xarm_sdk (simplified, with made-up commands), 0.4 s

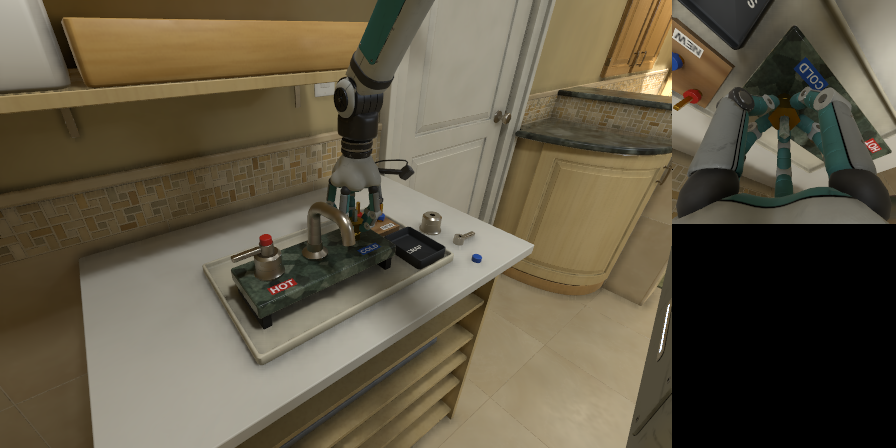R 613 -120 113, 0 0 -100, 33 95 0, 29, tips 0 -23 146, 24 -7 146, 13 19 146, -13 17 146, -20 -7 146. Base. Camera 205 346 469, 61 -61 -51, -71 -71 0
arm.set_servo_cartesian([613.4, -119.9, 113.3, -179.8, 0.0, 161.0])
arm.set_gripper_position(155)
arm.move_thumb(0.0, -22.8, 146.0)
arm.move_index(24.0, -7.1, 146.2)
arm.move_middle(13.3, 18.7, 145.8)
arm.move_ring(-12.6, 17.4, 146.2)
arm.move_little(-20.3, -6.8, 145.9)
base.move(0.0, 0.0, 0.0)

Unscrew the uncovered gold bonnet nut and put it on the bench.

arm.set_servo_cartesian([612.6, -119.8, 116.4, -180.0, -0.2, 211.0])
arm.set_gripper_position(77)
arm.move_thumb(0.0, -3.1, 134.1)
arm.move_index(-6.0, -1.1, 128.2)
arm.move_middle(-1.0, -6.0, 127.8)
arm.move_ring(6.1, -4.7, 128.2)
arm.move_little(5.6, 2.5, 128.2)
